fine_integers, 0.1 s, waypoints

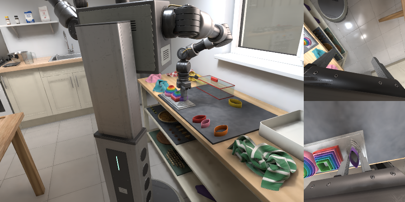R 428 -154 74, 0 0 -100, -73 -68 0, 30. L 380 507 499, 0 0 -100, 0 100 0, 110. Base. Camera -730 -452 589, 83 38 -40, 39 -92 -8
42824,-15430,7410,-28777,12569,5,2994,37967,50706,49908,0,31415,-1,11000,0,0,0

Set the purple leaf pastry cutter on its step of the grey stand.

42824,-15442,7458,-28783,12569,8,2775,37891,50697,49935,1,31409,2,11000,53,-1,9
